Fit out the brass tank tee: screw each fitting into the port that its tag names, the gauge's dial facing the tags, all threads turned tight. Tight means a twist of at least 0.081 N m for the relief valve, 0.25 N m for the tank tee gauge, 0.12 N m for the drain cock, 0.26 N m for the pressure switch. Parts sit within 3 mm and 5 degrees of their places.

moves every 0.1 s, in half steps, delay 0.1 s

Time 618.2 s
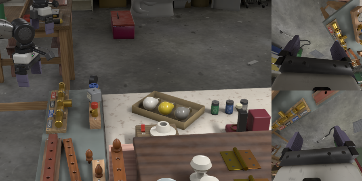C525 R404665619506600504477505403094e329599585 L392661743500600497574498433094e368629821

hold
B505500500
B518500500
B534500500
B543500499
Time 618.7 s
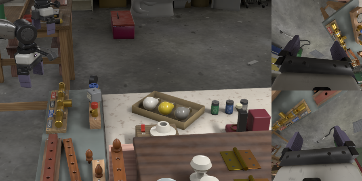C525 R410666620505600504477505403094e336600585 L398662744500600497574498433094e375629822

B542500499
B530500500
B513500500
hold
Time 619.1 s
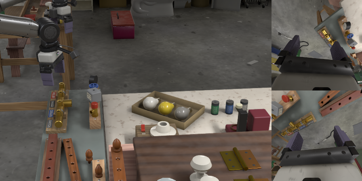C525 R425665621506600504477505403094e349599586 L414661745500600497574498433094e387629823

hold
hold
hold
hold
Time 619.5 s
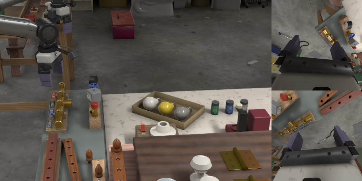C525 R424665621506600504477505403094e349599586 L412661745500600497574498433094e388629823

hold
hold
hold
hold
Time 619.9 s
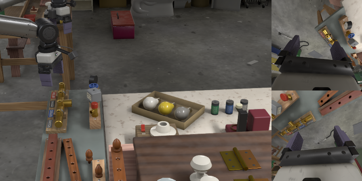C525 R423665621506600504477505403094e349599586 L412661745500600497574498433094e388629823

hold
R499500496
R497500493502496499500
R495498487503494497500
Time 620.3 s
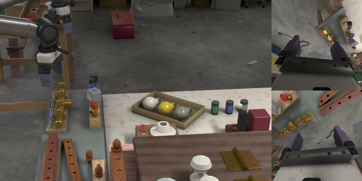C525 R423665620506600504478506403094e348600586 L412661745500600497574498433094e388629823

R496498482505492496500
R494500479507490495500
R492502478509488495500e472526476
R491504476508484493500e469530475
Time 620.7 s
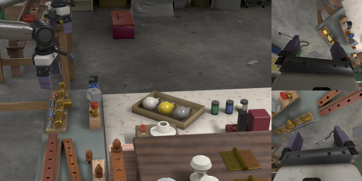C525 R422665616509599510486511402094e343605581 L412661745500600497574498433094e388629823

R490506474510480492500e469538473
R489510476512478491500
R490514480513476489500
R493518486514470486500
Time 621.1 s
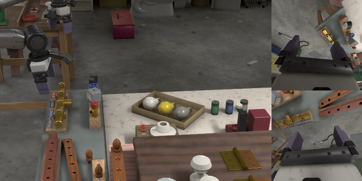C525 R420667611513597519500519402094e338613576 L412661745500600497574498433094e388629823

R497522493515466484500e478574474
R500524500515464482500e486576480
R504528511514460480500e494586483
R511530524515456477500e507594489
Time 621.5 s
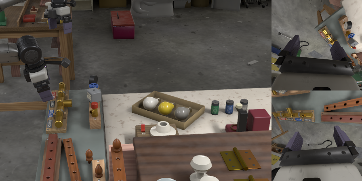C525 R420672611519592535533528410094e333634570 L412661745500600497574498433094e388629823

R517530534515454477500e516596496
R523530545512452476500e530592501
R527530554512452474500
R532526563510450475500e552580519
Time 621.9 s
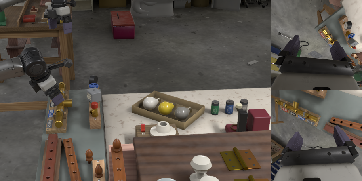C525 R424679620520583552567527431094e339654570 L412661745500600498574498433094e388629823

R534528568507452478500e561572526
R536526574505454479500e568560532
R538526578502454482500e572550537
R537524580498456484500e577534541
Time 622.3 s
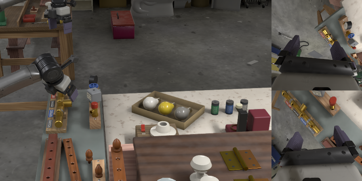C525 R432685636511579560591517461094e354668577 L412661745500600498574498433094e388629823

R536518585494456485500e581518544
R534512585493456486500e580508547
R532506586490456485500e582500553
R530500585487454483500e578492554
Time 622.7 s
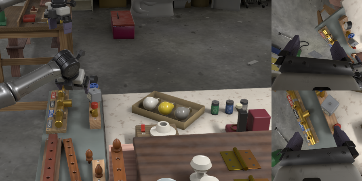C525 R440688655500582558600504493094e371670588 L412661745500600498574498433094e388629823

R527494584485454482500e577482557
R526490580483456483500e572470556
R521486573481458484500e565462555
R519484568481460484500e559458555
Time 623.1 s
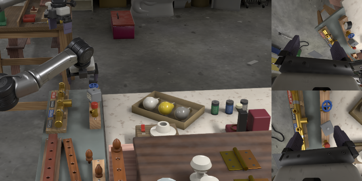C525 R445686670494588548597494524094e384667597 L412661745500600498574498433094e388629823

R516482560479462484500e552454553
R516480554477464485500e544450550
R513482546477468485500e540452549
R512484538476470488500e535450549
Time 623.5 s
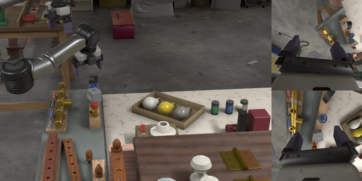C525 R448682684494596528583489554094e397654612 L412661745500600498574498433094e388629823

R512484532477472489500e530450546
R510484526478474491500e524458542
R510486520480478493500e518464536
R508490516482482492500e513468529
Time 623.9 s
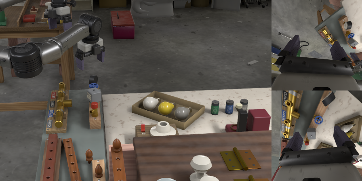C525 R451679690496599513572494569094e402646619 L412661745500600497574498433094e388629823

R507490512485486493500e509468524
R505490509488490496500
R504492505490492497500
hold
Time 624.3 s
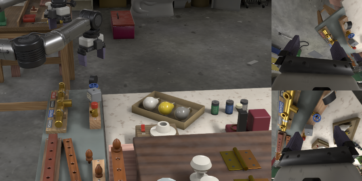C525 R452677692500600501564499577094e405640625 L412661745500600498574498433094e388629823

R500500500497498499500
R500500500
hold
hold
R500512500501500502461 L501500502
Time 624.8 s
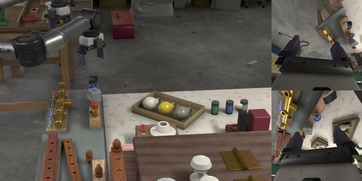C525 R452677692500600500563500578094e405639626 L412661745500600497574498433094e388629823

R500526500 L500500506
R500540500 L498500511
R500548500 L497500516
R500550500 L498500522
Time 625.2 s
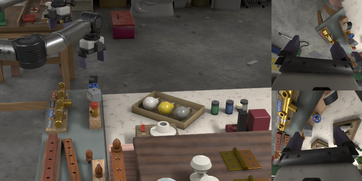C525 R452681692499600500563500578094e405642626 L412661746500600497574498433094e387629824

R500548500 L497500527
R500550500 L497500531
R500550500500498500500 L497500533
R500550500 L496500534
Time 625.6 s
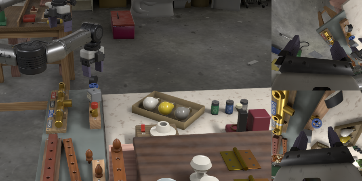C525 R452694692499600500563500578055e405649625 L411661753500600497574498433094e383631830

R501546502 L496500534
R501538502 L496500536
R500528500 L497500533
R500524500e497504497 L497500531
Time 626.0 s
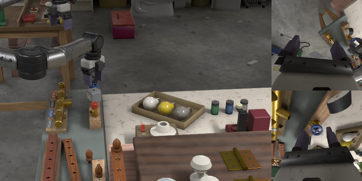C525 R452703692499600500563500578055e405653626 L410661760500600497574498433094e379632836

R500522500 L497500527
R500520500 L498500522
R500518500500500500473 L499502520
R500510500 L499500513
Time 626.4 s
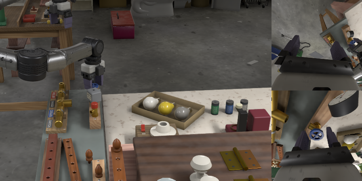C525 R452708692499600500562500578055e405654626 L410661766500600497574498433094e376632840

R500504500 L501500508
hold
hold
R500500500
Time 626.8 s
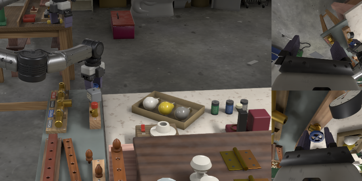C525 R452709692499600500563500578040e405655626 L410661767500600497574498433094e376632841

hold
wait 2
R500484500500496500500
R497464499500488500500
R488438490500466500500
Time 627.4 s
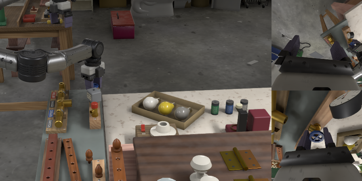C525 R452708692499600500562500579039e405654626 L410662767500600497574498433094e376632841

R470424477500440500500
R445428456500420500500
R422448440501408502500
R408472430501404502500 L497500499
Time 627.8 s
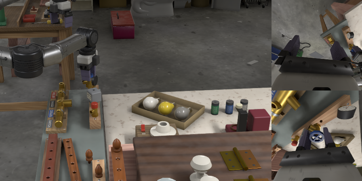C525 R443692686500600500517500599039e399646613 L410661767500600497574498433094e376632841

R405488429499404503500
R415500438498406501500
R430504449498410501500
R452508463499428503500
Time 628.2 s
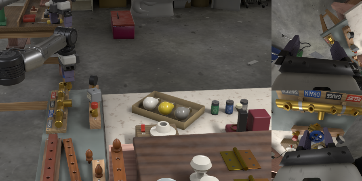C525 R425690672500600500448500586039e387646597 L410661767500600497574498433094e376632841

R472512476501452502500e478500476
R488508492500476500500
R497502499
R500500500
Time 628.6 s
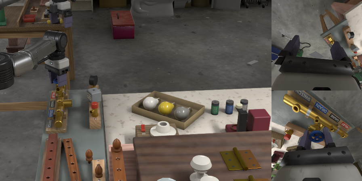C525 R419691667500600500425500566039e384646594 L410661767500600497574498433094e376632841

hold
hold
R500508500
R500518500
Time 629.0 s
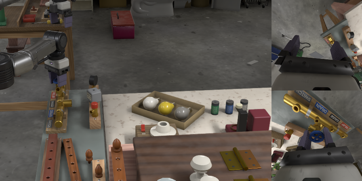C525 R419692667500600499425500566039e383647594 L410661767500600497574498433094e376632841

R500524500
R500524500
R500522500
R500518500
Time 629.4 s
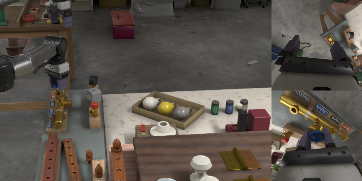C525 R419697667500600499425500566039e383649594 L410661767500600497574498433094e376632841

R500516500
R500514500
R500508500
hold
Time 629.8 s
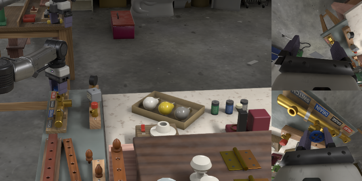C525 R419700667500600500425500566039e383650594 L410661767500600497574498433094e376632841

hold
R500502500500542500500
R500502500500586500500
R500502500500606500500e499498498
R500502500500606500500
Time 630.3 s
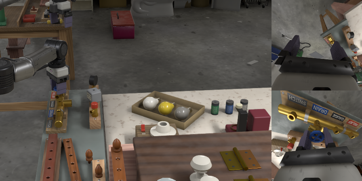C525 R419700667500600500457500590039e383650594 L410661767500600497574498433094e376632841

R500502500500580500500
R500502500500554500500
R500502500500540500500
R500502500502538499500
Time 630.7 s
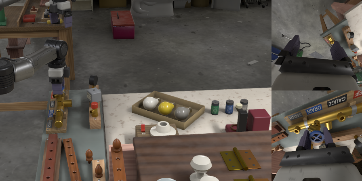C525 R419700667499600500507500600039e383651594 L410661767500600497574498433094e376632841

R500502500502538499500
R500502500500542500500
R500502500500568500500
R500502500502596499500e497500497
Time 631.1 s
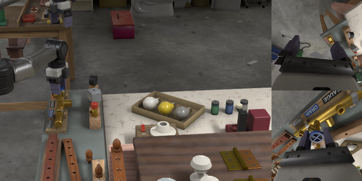C525 R419700667499600500541500591039e383652594 L410661767500600497574498433094e376632841

R500502500502608499500
R500500500500606500500
R500500500500580500500
R500500500499552498500
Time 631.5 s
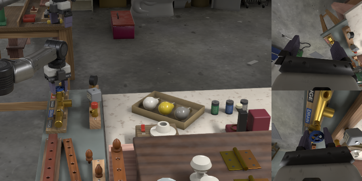C525 R419700667499600500593501537039e383652594 L410661767500600497574498433094e376632841

R500500500499540498500e499496498
R500500500500538500500
R500500500500536500500
R500500500499536498500
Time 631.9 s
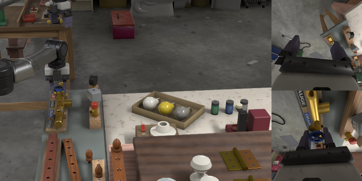C525 R419700667499600500600501507039e383652594 L410661767500600497574498433094e376632841

R500500500499536498500
R500500500499536498500
R500500500499536498500
R500500500499536498500
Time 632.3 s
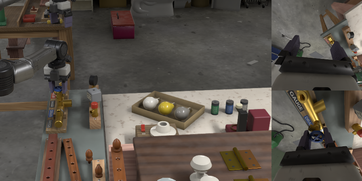C525 R419700667500600500598500479039e383652594 L410661767500600497574498433094e376632841

R500500500499536498500
R500500500499542498500e499494498
R500500500499568498500
R499500498499590498500
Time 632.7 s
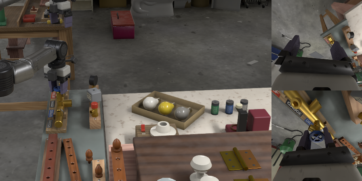C525 R419700667500600500589500455039e383652594 L410661767500600497574498433094e376632841

R500500500499576498500
R500500500499552498500
R500500500499540498500
R500500500499536498500
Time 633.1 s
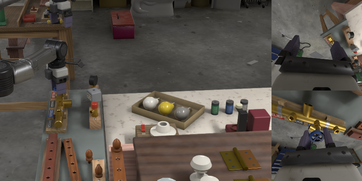C525 R419700667500600501550500414039e383653594 L410661767500600497574498433094e376632841

R499500498499536498500
R499500498499536498500e500492500
R500500500499536498500
R500500500499536498500
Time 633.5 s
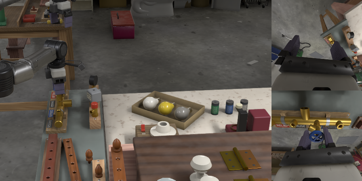C525 R419700667500600501525500403039e383652594 L410661767500600497574498433094e376632841

R500500500499536498500
R500500500499536498500
R500500500500536500500
R500500500500542500500
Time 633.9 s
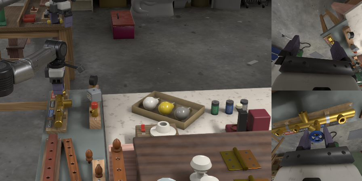C525 R419700667501600500497500400039e383653594 L410661767500600497574498433094e376632841

R500500500500568500500
R500500500500594500500
R500500500500608500500e500502500
R500500500500606500500
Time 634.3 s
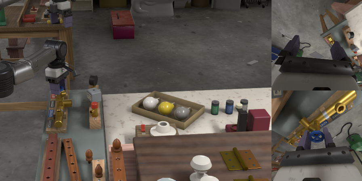C525 R419700667501600500453500412039e383654594 L410661767500600497574498433094e376632841

R500500500500580500500
R500500500500550500500
R500500500500536500500
R500500500500534500500e499496498
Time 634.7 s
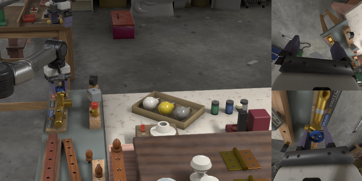C525 R419700667500600500411500454039e383654594 L410661767500600497574498433094e376632841

R500500500500534500500
R500500500500532500510
R500500500500522500500
R500500500500512500500
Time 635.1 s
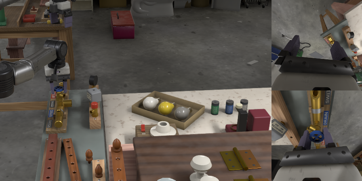C525 R419700667500600499402500480040e383654594 L410661767500600497574498433094e376632841

hold
hold
hold
hold
R500500500500476500500
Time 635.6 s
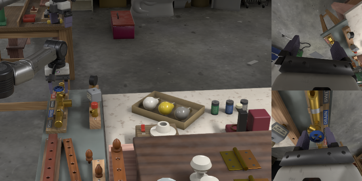C525 R419700667500600499401500483049e383654594 L410661767500600497574498433094e376632841

R500500500500446500500
R500500500500418500500
R500500500500396500500e499494498
R500500500500386500500
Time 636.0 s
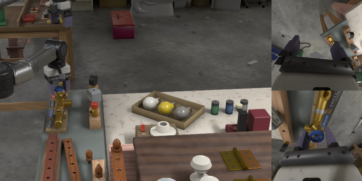C525 R419700667500600500419500441049e383654594 L410661767500600497574498433094e376632841

R500500500500384500500
R500500500500384500500
R500500500500384500500e499492498
R500500500500384500500
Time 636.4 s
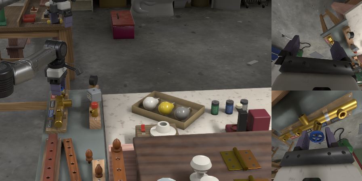C525 R419700668500600500504500400049e383653594 L410661767500600497574498433094e376632841

R499500498500384500500
R500500500500384500500
R500500500500384500500e499496498
R500500500500384500500
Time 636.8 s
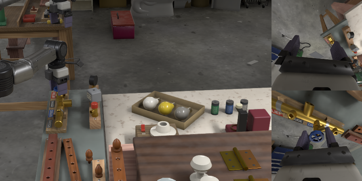C525 R419700667500600501572500431049e383653594 L410661767500600497574498433094e376632841

R500498500499384498500
R500500500500384500500e500496500
R500500500500384500500
R500500500500384500500
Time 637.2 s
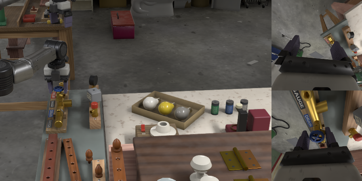C525 R419700667500600501599500511049e383652594 L410661767500600497574498433094e376632841

R500500500500384500500
R500500500500384500500e503490503
R500500500500386500500
R500500500500384500500
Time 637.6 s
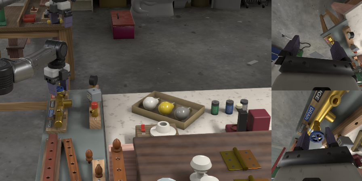C525 R419700667500600501547500588049e383651594 L410662767500600497574498433094e376632841

R500500500500384500500
R500500500498384501500
R500500500498388501500
R500500500500408500500e499496498
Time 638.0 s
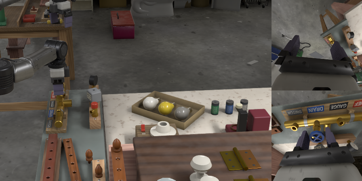C525 R419700667499600500463500593049e383651594 L410661767500600497574498433094e376632841

R500500500500434500479
R500500500500462500500
R500500500500484500500
hold
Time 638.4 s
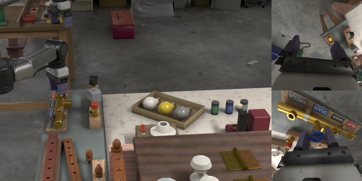C525 R419700667500600500435500576049e383651594 L410661767500600497574498433094e376632841

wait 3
R500500500
hold
hold
R500500500500536500500
R500500500500572500500
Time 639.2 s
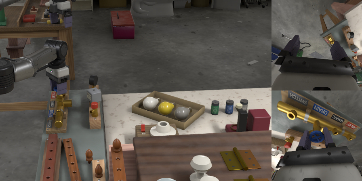C525 R419700667500600500437500578039e383651594 L410661767500600497574498433094e376632841

R500500500500594500500e500500500
R500500500500606500500
R500500500500610500500
R500500500500610500500e500496500
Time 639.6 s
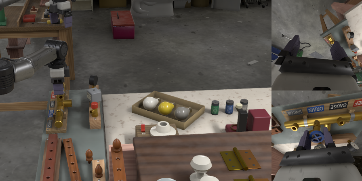C525 R419700667499600500495500600039e383651594 L410661767500600497574498433094e376632841

R500500500500612500500
R500500500500612500500
R500500500500610500500
R500500500500610500500
